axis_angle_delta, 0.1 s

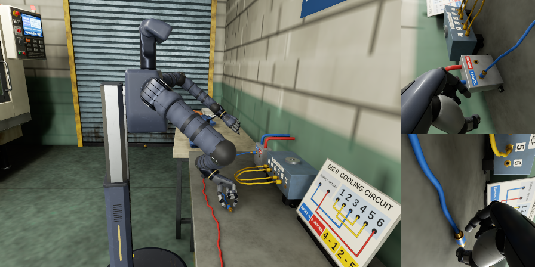R 372 -281 874, -8 -71 -70, 99 -11 0, 18, tips 15 23 124, 15 70 126, 6 43 74, -10 40 66, -21 39 59. L 640 294 1040, 69 4 -73, -6 100 -1, 19, tips 15 -23 124, 15 -71 125, 7 -44 74, -10 -41 66, -22 -40 59. Base. Camera -15 -1165 1459, 26 93 -27, 97 -26 3

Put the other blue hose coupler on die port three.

right position: 0.0 -0.1 -0.9; rotation: 0.69 -0.48 0.54 0.1; gripper: 0.7; thumb: 0.1 0.4 -0.1; index: 0.1 -0.5 -0.1; middle: 0.0 0.0 0.1; ring: 0.0 0.0 -0.1; little: 0.0 0.0 0.1
left position: 0.0 0.0 0.0; thumb: 0.0 0.0 0.0; index: 0.0 0.0 0.0; middle: 0.0 0.0 0.0; ring: 0.0 0.0 0.0; little: 0.0 0.0 0.0
base: 0.0 0.0 0.0
